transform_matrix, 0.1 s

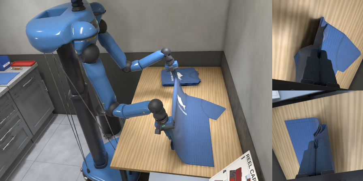R 469 -437 214, 32 -7 -95, -92 20 -32, 5. L 605 176 215, 31 -7 -95, 93 -20 32, 5. Base. Camera 356 -1236 1096, -4 82 -57, 99 -2 -11
right matrix: -0.213 -0.924 0.317 0.469 -0.977 0.201 -0.070 -0.437 0.001 -0.325 -0.946 0.214; gripper: 0.005
left matrix: 0.217 0.925 0.312 0.605 0.976 -0.204 -0.075 0.176 -0.006 0.320 -0.947 0.215; gripper: 0.005
base: 0.000 0.000 0.000

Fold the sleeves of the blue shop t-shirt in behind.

right matrix: -0.213 -0.922 0.323 0.458 -0.977 0.201 -0.071 -0.434 0.000 -0.330 -0.944 0.201; gripper: 0.007
left matrix: 0.217 0.921 0.324 0.594 0.976 -0.203 -0.077 0.178 -0.005 0.333 -0.943 0.202; gripper: 0.007
